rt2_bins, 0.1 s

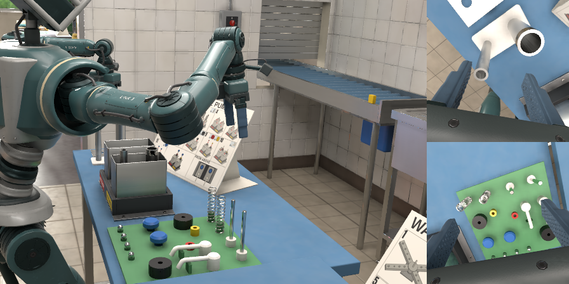R 361 -415 316, 14 -6 -99, -44 -90 -1, 101. L 416 345 216, 1 -1 -100, 37 -93 1, 63. Base. Camera -458 -1290 623, 62 73 -28, 77 -64 4

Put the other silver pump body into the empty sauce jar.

0 128 128 128 128 128 128 21 129 128 128 128 128 128 110 128 128 128
